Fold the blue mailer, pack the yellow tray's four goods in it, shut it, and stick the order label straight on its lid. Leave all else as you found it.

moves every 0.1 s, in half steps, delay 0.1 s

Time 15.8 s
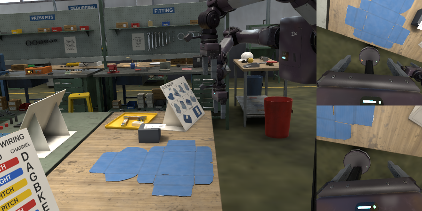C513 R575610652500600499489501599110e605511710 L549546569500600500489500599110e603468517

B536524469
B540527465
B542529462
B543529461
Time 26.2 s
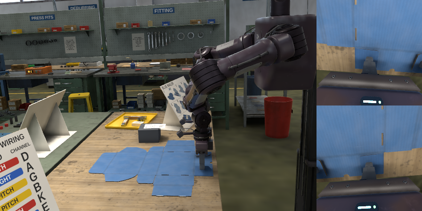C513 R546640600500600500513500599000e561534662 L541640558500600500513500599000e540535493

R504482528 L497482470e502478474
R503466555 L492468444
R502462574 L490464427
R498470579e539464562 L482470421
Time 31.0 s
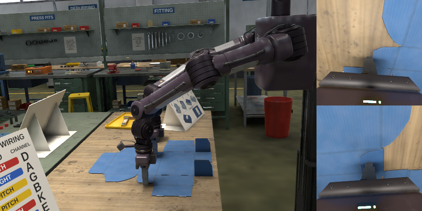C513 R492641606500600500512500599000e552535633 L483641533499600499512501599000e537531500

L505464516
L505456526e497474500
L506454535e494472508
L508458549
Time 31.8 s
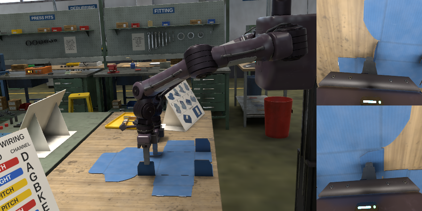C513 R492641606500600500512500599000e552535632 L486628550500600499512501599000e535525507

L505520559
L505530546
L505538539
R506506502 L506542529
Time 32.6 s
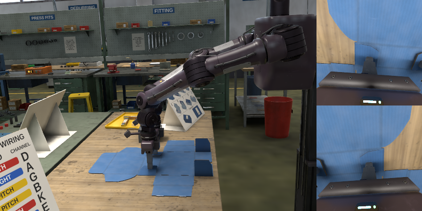C513 R492640606500600500512500599000e552535633 L487640564500600499512501599000e537534522

hold
hold
hold
L505500496
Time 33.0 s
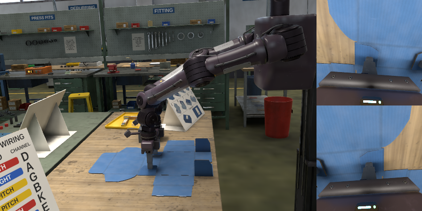C513 R492640606500600500512500599000e552534633 L487640564500600500512500599000e537534522

hold
hold
hold
R504468498500488500500e493476502 L506472499500510500500
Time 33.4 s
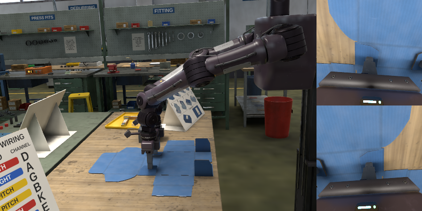C513 R492640606500600500512500599000e552534633 L487640564500600500512500599000e537534522

R505436496500476500500 L506446499500520500500e490460487
R507420500500464500500 L507434498500528500500
R516426499501454498540 L512436494500534500540
R528456489501452498540 L522448484500540500540
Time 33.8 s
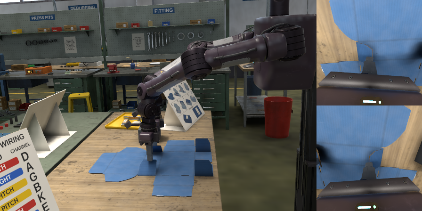C513 R493625605500600500485500599000e550522640 L488627564499600500532500595000e534524515

R539492472500454500540 L533462473500542500540
R542506464500454500540 L545476461501542498540
R542506464500454500540 L551486453501542498540e504470445
R545508464500454500540 L557490455498542499540e506474452
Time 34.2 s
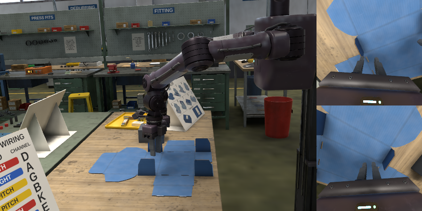C513 R501625598500600500451500587029e550520642 L497622556500600501561500579045e535516502

R544510465500454500540 L560490460498542499535e508480453
R543512467500452500527e494492478 L564492471500542500500
R539518469500454500500 L567494481500542500500
R534528471500454500500 L571496489498542499500
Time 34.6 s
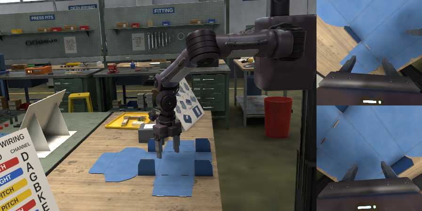C513 R510628590500600500423499564070e550518639 L510620549500600500584500555080e537512491

R528536476500454500500 L570496493500542500500
R520544483498454499500 L573496493500542500500e506484485
R514546488500454500500 L573496493498542499500e504488491
R509536492500454500500 L570498493498542499500e504492491
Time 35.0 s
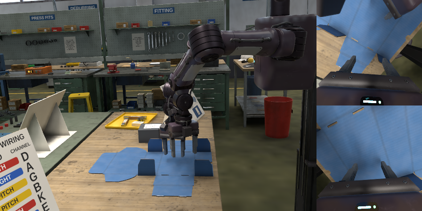C513 R514638586500600500405500532070e549522633 L526619547500600500597500525080e539509486

R506524495500456500500e502522487 L569502495500542500500
R503514500499474502500 L561512496500538500500e504516488
R504512501 L551526496500532500500e502534491
R504510501 L534542498500524500500e497536500
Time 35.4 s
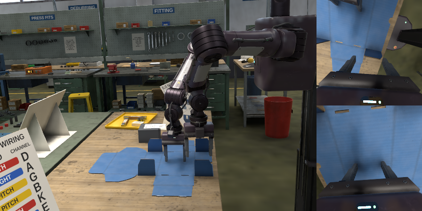C513 R515642585500600500401500512070e549525632 L539622545500600500600500495080e540512484

R504514501500500500500 L517552500500516500500
R507522500 L507550500
R510530500 L497540500500502500500
R512532501 L486522502
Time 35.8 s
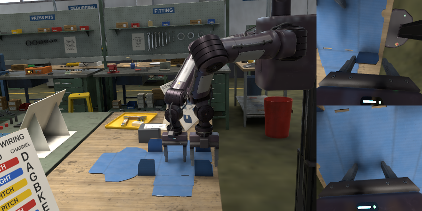C513 R515642585500600500401500512070e549525631 L541633545499600500599501488080e539518486

L478506503
L483498502
hold
hold
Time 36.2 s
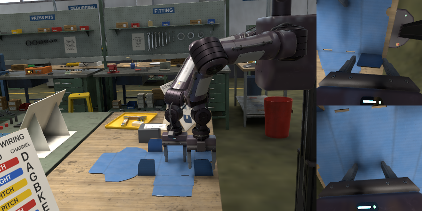C513 R515642585500600500401500512070e549525631 L539634545500600500599500488080e539519487

L494498501
L493496502
L490492503
L486486502
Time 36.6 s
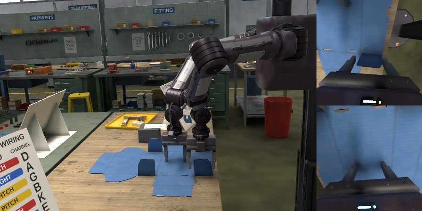C513 R515642585500600500401500512070e549525631 L539633545500600500599500488081e539518487

L480480503
L476476502
L472476504
L469476504
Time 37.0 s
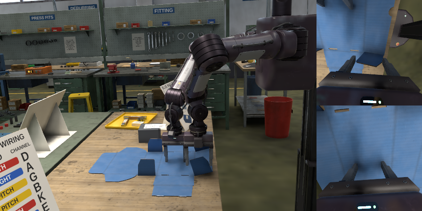C513 R515642585500600500401500512070e549525631 L535629546501600500599499487081e539516486

L464476505
L458476506
L452480507e495484514
L451486505
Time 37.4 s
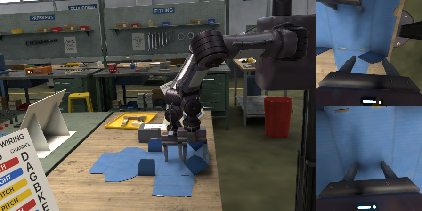C513 R515642585500600500401500512070e549525631 L528624547501600500599499487081e539513487

L448492506
L448500506
L451506505
L459512504
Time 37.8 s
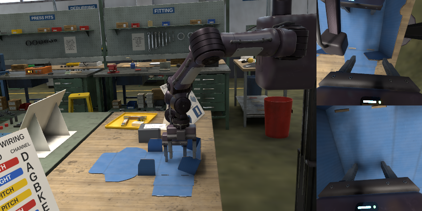C513 R515642585500600500401500512070e549525631 L518623548501600500599499487080e538512490

L468516503
R510530500 L476518502
R508516499 L487520500
R507496500 L497520500
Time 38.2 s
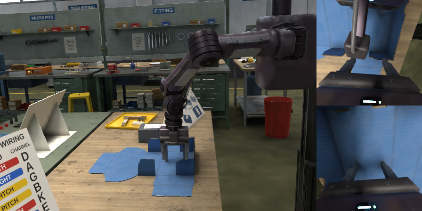C513 R515642585500600500401500512070e549525631 L513625549501600500599499488080e537513493

R506456499500500497500 L503518500
R503412500500500497500
R512394501500500497500
R527402500501500496500e501438528
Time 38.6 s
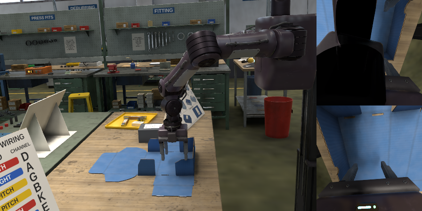C513 R516627585502600500401502511070e549515636 L513625549502600500599498487080e537513493

R556442495e504460525
R582490491e504490521 Le501504506
R562544494e499526504 Le497502508
R526582499e498552483 L503518500
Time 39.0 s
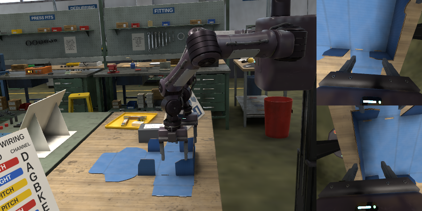C513 R529623583503600500401503512070e550512640 L513625549502600500599498488080e537513493

R503586500498500499500e498552479
R494568501
R493548502
R493530502
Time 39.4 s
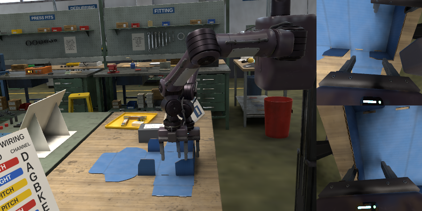C513 R529639583504600500401504512070e549522636 L513625549502600500599498487080e536512494

R494518501
R497512500
R499510502500500497500
R500512503499500494500
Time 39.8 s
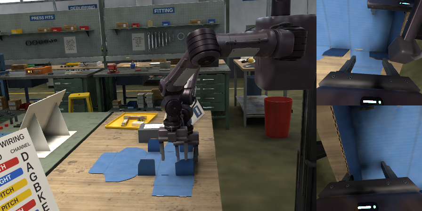C513 R528642583504600500401504512070e550524635 L513625549502600500599498487080e536512494

R500520503500500490500
R500526503498500486500
R500528503
R500530503
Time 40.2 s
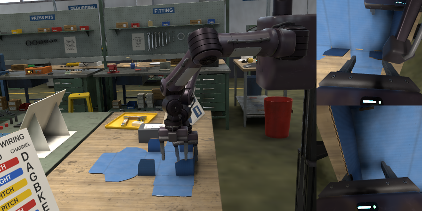C513 R528642583507600499401507512070e550525634 L513625549501600500599499487079e536512494

hold
hold
L490494500
L473472502
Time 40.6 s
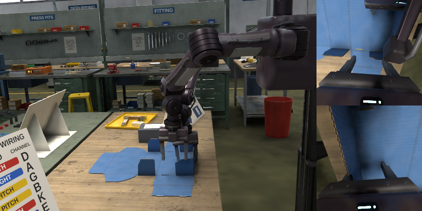C513 R528642583507600499401507512069e550525634 L512624549501600500599499487080e536512494

L440470507
L413484509
L400492512
L403500512
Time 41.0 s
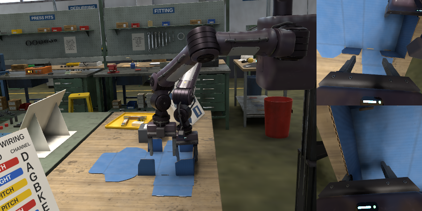C513 R528642583506600499401507512069e550525634 L495620551500600500599500488080e535512501

L428534509
L456564505
L479566502
L494550498
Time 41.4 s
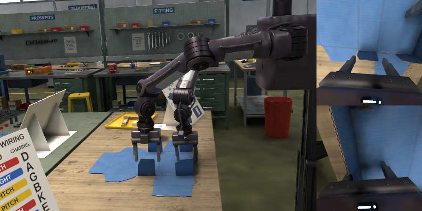C513 R528642583506600499401506512069e550525634 L485630552500600500599500488080e534521513

L510530497
L520510497
L517504498e500506483
L511504498500500497500
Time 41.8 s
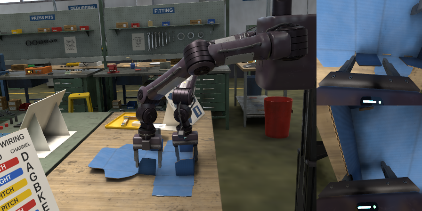C513 R528642583506600499401507512069e550525634 L486633552498600500599502488082e534523510

hold
hold
L515498496499500494500
L521490496
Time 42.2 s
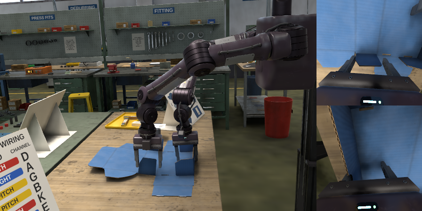C513 R528642583506600499401507512069e550525634 L487632552498600500599502488082e534523510

L524486495499500492500
L526484495498502489500
L531482496498502489500
L535480497498500489500
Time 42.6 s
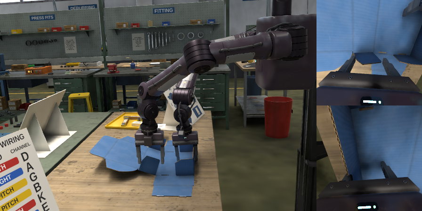C513 R528642583506600499401507512069e550525634 L490627552501600500599499488082e534519507

L542484494497500488500
L546486492497500488500
L549490492498500486500
L552496491
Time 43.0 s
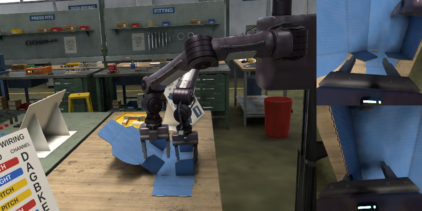C513 R528642583506600499401507512069e550525634 L497622551506600499599494489081e535516502

L553502490
L552508491499502492500
L548512493
L544518495499500494500e504500488
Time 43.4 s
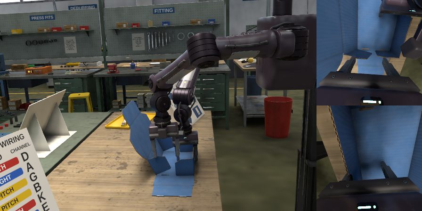C513 R528642583506600499401507512069e550525634 L507621549508600499599492488080e536516496

L535522494500500500500e505504484
L526526495499500504492e504512485
L516528495500500507500e504512488
L506528495501500508500
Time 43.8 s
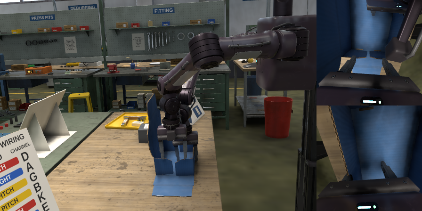C513 R528642583506600499401506512069e550525634 L513624549501600500599499488079e537516492

L501524496500500503500
R502530501498500489500 L498522496498500499500
hold
hold
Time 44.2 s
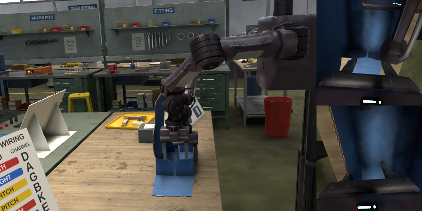C513 R528642583506600499401506512069e550525634 L514625549501600500599499488073e537516492

hold
hold
R506502502
R509472502
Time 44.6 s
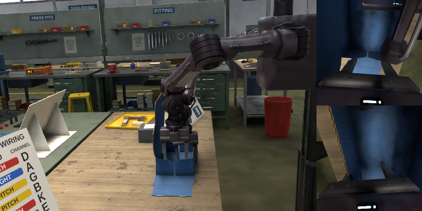C513 R528641583507600499401507512071e550525634 L514625549501600500599499488073e537516492

R508424499e496452519
R506388502501502496500e498426526 L501520496
R507390528501514498500e508428549
R504412558500530500460
